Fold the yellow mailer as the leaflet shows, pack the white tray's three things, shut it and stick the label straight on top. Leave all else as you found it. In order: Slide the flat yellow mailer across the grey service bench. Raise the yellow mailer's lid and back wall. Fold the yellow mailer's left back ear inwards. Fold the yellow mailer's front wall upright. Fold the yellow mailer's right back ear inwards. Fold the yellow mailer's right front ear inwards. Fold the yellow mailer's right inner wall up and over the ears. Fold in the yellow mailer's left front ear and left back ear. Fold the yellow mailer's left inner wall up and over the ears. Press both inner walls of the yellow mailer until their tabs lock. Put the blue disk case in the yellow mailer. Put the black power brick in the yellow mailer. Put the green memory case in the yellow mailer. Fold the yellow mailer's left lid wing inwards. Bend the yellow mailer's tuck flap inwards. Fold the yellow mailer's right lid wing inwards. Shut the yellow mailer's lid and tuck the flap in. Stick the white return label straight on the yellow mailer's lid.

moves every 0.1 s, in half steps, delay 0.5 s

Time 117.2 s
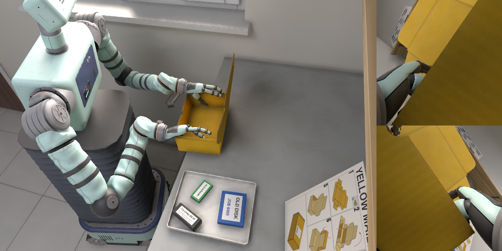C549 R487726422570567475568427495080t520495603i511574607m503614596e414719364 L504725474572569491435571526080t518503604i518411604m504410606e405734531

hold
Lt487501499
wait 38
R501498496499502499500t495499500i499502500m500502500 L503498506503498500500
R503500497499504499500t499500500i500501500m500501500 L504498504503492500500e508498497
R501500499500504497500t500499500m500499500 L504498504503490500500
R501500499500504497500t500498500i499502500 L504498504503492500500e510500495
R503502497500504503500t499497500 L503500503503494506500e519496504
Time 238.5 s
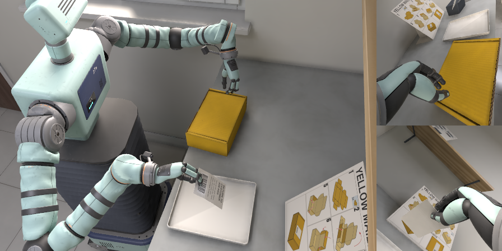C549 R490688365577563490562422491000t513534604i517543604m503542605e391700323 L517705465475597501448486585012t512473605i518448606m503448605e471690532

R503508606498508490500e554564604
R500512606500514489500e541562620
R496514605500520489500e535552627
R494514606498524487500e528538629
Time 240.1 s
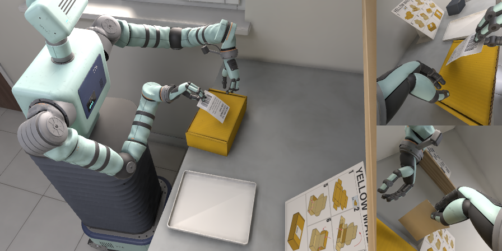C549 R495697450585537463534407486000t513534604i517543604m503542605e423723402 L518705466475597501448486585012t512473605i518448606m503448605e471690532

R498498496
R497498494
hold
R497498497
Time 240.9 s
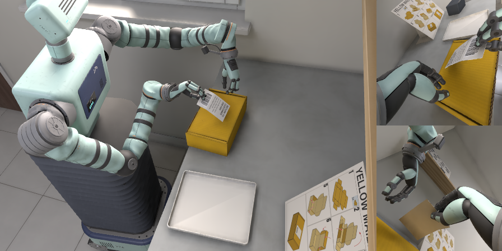C549 R495698450585537463535407486000t513534604i517543604m503542605e423723402 L518705466475597501448486585012t512473605i518448606m503448605e471690532

R497542497498500496500e508498486
R497540497498500496500e508498488
R497532497e507498493
R499526499500500497500e503498497
R499522499e501500499
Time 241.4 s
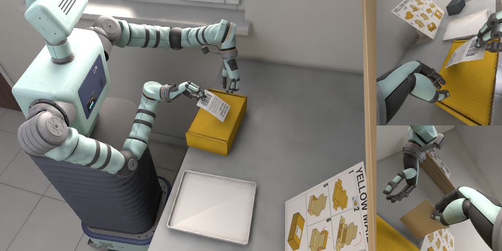C549 R495701450586536463533407486000t513534604i517543604m503542605e424723400 L518705466475597501448486585012t512473605i518448606m503448605e471690532

R496520499t500510496i500495498e503500500
R496512499
R499502499500500500500
hold
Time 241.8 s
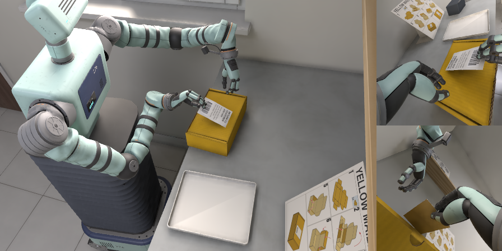C549 R495709449586533462531406487000t513534604i517543604m503542605e425722398 L518705466475597501448486585012t512473605i518448606m503448605e471690532

hold
hold
hold
R497496497500498500500 L485502478
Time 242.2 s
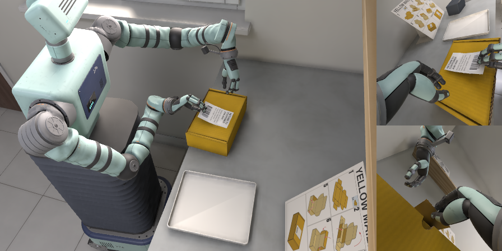C549 R495713449587533462530405487000t513535604i518544604m503542605e425723398 L518705466475597501448486585012t512473605i518448606m503448605e471690532

Re510494493 L471508457
R497496497500498500500 L461514436
R498496496500496500500e512492490 L453520424e501528460
Re514492488 L453526427e497532459
R497498497500498500500 L461530439e494530465
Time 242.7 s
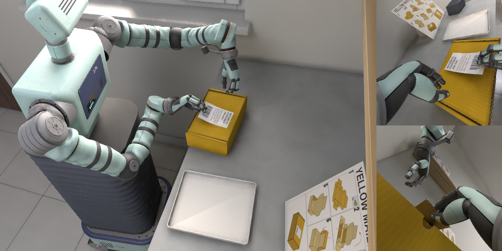C549 R495713450587533463530405487000t513535604i518544604m503542605e425723397 L516705464475597501448486585012t512473605i518448606m503448605e471691531

L477526465
L490522488
L496518499
L499512501
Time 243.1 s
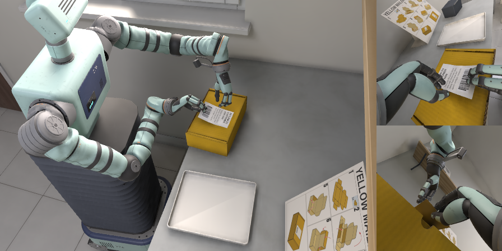C549 R495713449588533465530405488000t513535604i518544604m503542605e427721395 L507710449475597501448486584012t512473605i518448606m503448605e471696524

Rm501494496 L499508501m500499501
Li499500500m500498502
hold
Lm500496503
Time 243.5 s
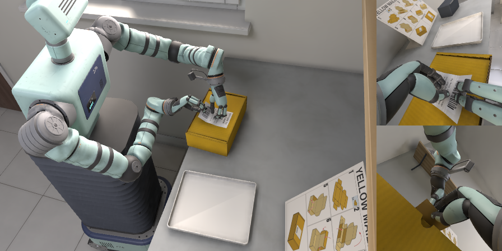C549 R495713449588533465531406488000t513534604i518543604m503543605e428721395 L505716445475597501448486585012t513473605i518448606m504449604e469700521

Rt500508497i500497499m500495497
Rt500503499i500499499m500498499 Lm499495503
Rt500499500i500501500m500501500 Li500498500m499494503
Rt500499500i500501500 Lm499494504
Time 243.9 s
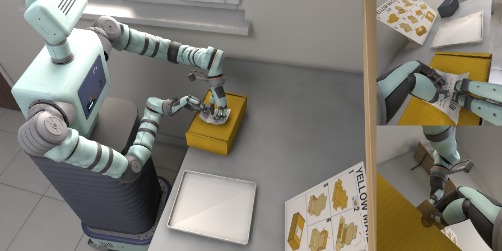C549 R495713449588533465531406488000t513534604i518543604m504543605e428721395 L505716445476597500448487585010t513473605i518449605m504451604e469700521

Rt500499500i500502500m500502500 L499504501m499493504
Rt500499499i500503500m500503500 Li501500500
Rt500496499i500505500m500507500 Li500501500m499492504
Rt499496500i500505501m500507501 Lm500491504
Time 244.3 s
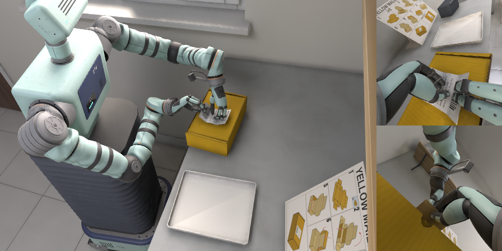C549 R495713449588533465531405488000t513533604i518544604m505543605e428721395 L505716445476597501449487585010t513473605i517449605m504451604e469700521

Rt499496500i500505501m499505500
Rt499497500m499503500 Lm500490504
Rt499497500 Lm499490505
R500494497e508494497 Lm499490505
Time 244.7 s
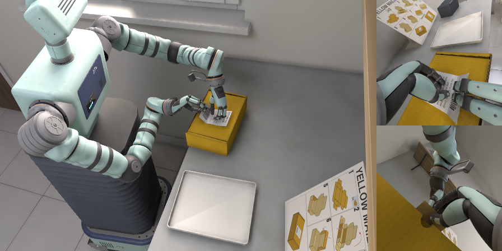C549 R495713449588533465530405488006t513529604i518547604m505547605e428721395 L505716445476597501448487585011t513473605i518448605m503451604e469700521

R500492497i500501500e513490495 Lm499489505
R499492499e513492495
R499490499e511494497 Lm499488504
Rt499501500e507496498
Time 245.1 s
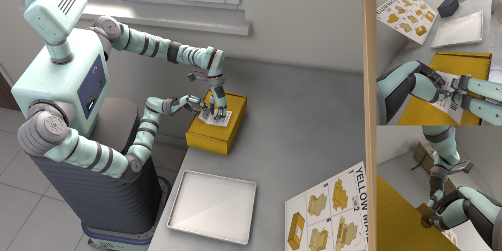C549 R494713449588533465530405488015t513525604i518552605m504552605e428721395 L505716445476597501448487585011t513473605i517449605m504450604e469700521

Rt499502500 Lm499487505
Rt499503500
Rt499504500 Lm500486505
R494496500t499504500
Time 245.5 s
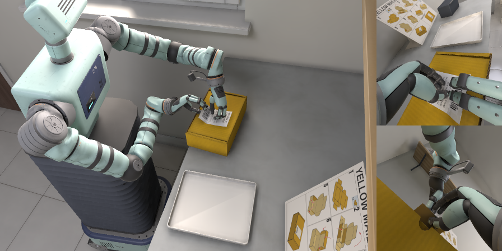C549 R495712449588533465530405488018t513522604i518553605m504553605e430719394 L505716445476597501448487585011t513473605i517449605m503450605e469700521

R482496505e500500503
R468494508t500505499e500498503 Lm499485505
R456486495503502506500e497502492
R448478474506502514500 Lm499484505
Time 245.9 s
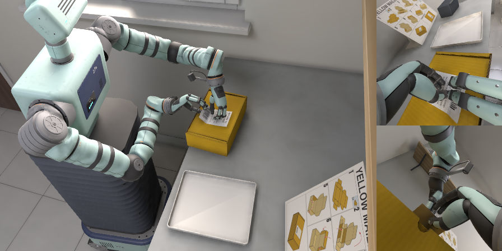C549 R495712449588533465530405488017t513523605i518553605m504553605e431719394 L505716445476597501448487585011t513473605i517449605m503450605e469700521

R461476442509502525500t500501499 Lm499484505
R474474416513504533500t500499500 L501504499
R487476409514502538500e479512440 L507494495m499485505
R498476411514498538500 L512484492
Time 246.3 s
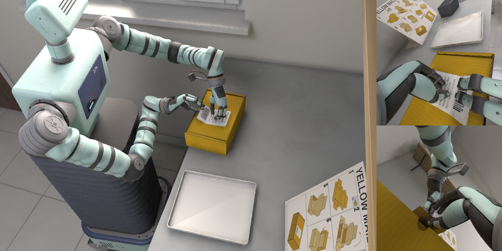C549 R489711449587534465532406487015t513525605i518553605m504553605e430719394 L505716445476597501448487585011t513473605i517449605m504450604e469700521

R504476414514496538500 L526486486
R502478418514496538500 L536494482m500496501
R500478418514498538500e479508478 L525502488m500501500
R501478419513498536500e488504483 L508508497m500503499
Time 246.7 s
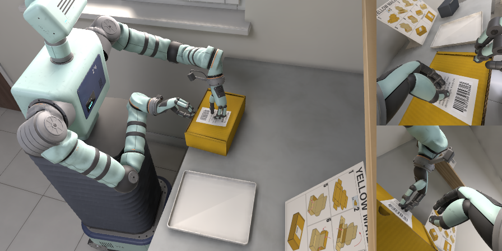C549 R482707434576557469553418479014t513526604i518553605m504553605e425723382 L505715445476597501448486585013t513473605i517449605m503445606e469699521

R503480429511496532500e493504496 L501512501m500503499
R502484445511496526500e495506512 L500516503m500504499
R502490472505498515500e498504511 Lm500505499
R501496493 L497510506m499505500
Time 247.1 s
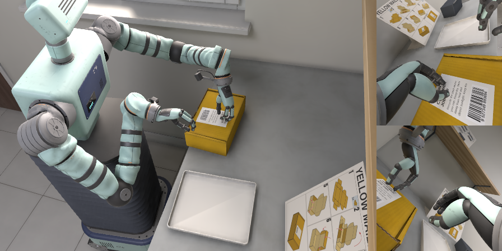C549 R483703416556580479575440473014t513526604i518553605m504553605e421725374 L511714442475597501449486585017t513473604i517449605m503439609e472697516

L488498510
L475486515m499502501
L458486519e490508526
L446492523m500501499e480514533
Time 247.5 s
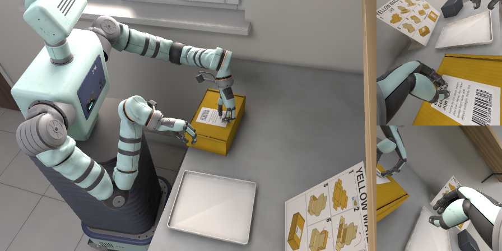C549 R482700404540591487586458472014t513526604i518553605m504553605e419726375 L512715441476597500449487585014t513473605i517449605m504444606e472698516

L439498525m501500499e477514539
L442500525e479512538
L455506519
L471508511
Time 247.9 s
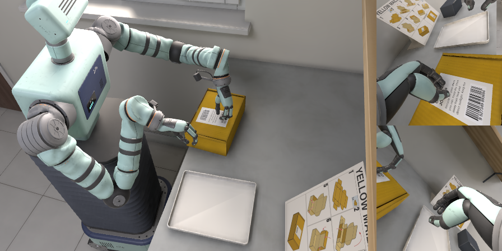C549 R483701404540591486586458472014t513526604i518553605m504553605e419726375 L507714444476597501448486585012t513473605i517449605m503448606e470698520

L486512506
L496512502
hold
L497504500
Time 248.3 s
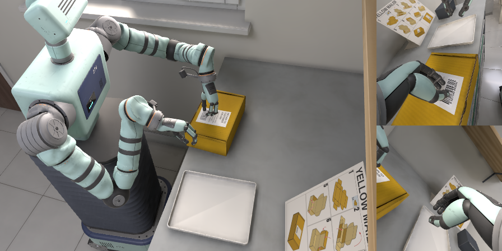C549 R483700404540591486586458472014t513526604i518553605m504553605e419726375 L495715449476597501448487584012t513473605i517449605m504448605e466701528

Lm499498502
hold
Lm499497503
hold
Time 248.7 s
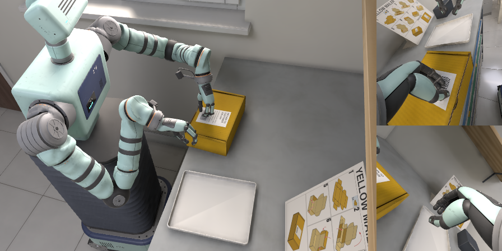C549 R483700404540591486586458472014t513526604i518553605m504553605e419726375 L494717449476597501448487585011t513473605i517449605m504450604e464702529

Lm500496503
Lm500496503
R499498501 Lm500495503
R497496503
Lm500495504
R499498501 Lm500494504
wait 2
Rt500494500i500506500m500506500 L499494501t500506500i500494500m500487503
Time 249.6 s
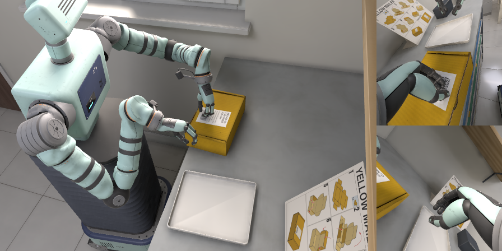C549 R483700404540591486586458472014t513526604i518553605m504553605e419726375 L494716449476597501448487585011t513473605i517449605m503450604e465702529

Rt500488500i500512500m500512500 L499482501t500511500i500489500m500482503
Rt500484500i500516500m500515500 L500464503t500516500i500484500m500477501
Rt500487500i500512500m500512500 L503450506500498500500t500514500i500486500m500484498
Rm500507500 L516452518499494499500m500495498
L527460530496492499500m500501498e502482515
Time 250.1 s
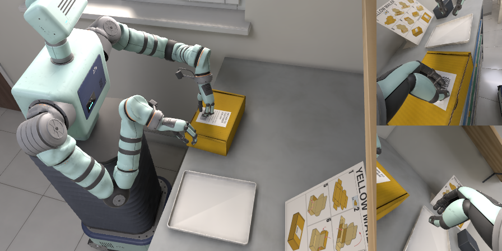C549 R483701405540591486586458472014t512526604i518553605m504553605e419726375 L494716449476597501448487585012t513473605i517448605m504450605e465702529

L533466538496492499500m500503499e498488517
L537472542497490497500
L540474542497488497500
L538474541497490497500
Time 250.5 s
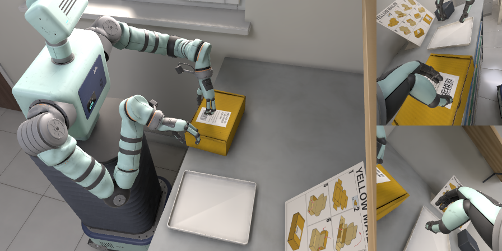C549 R483701405540591486586458472046t512510605i518569605m504569605e419726375 L495709451476597500447486584048t512489605i517432605m504426606e468695531

L535476538498490496500
L531478534498490496500
L525480526497494497500
L518486519499496499500e500500500
